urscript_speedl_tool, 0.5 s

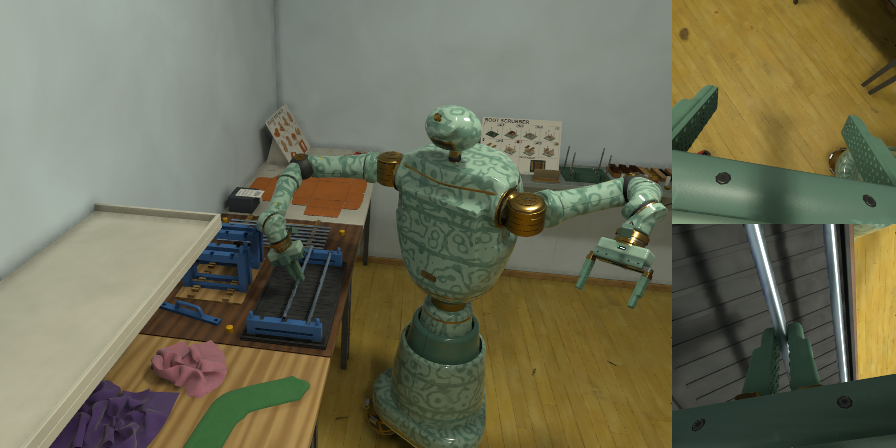R -106 921 1409, 40 91 -6, 90 -41 -14, 10. L 629 662 967, -44 78 -45, -57 15 81, 110. Base. Camera 1004, 1 46 89, 100 -2 0

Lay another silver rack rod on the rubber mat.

speedl(in_tool([-0.001, -0.007, 0.016, 0.00, 0.00, 0.00]), a=5) # right
rq_move(255) # right
speedl(in_tool([0.000, 0.000, 0.000, 0.00, 0.00, 0.00]), a=5) # left
rq_move(0) # left
set_base([0.000, 0.000, 0.000])
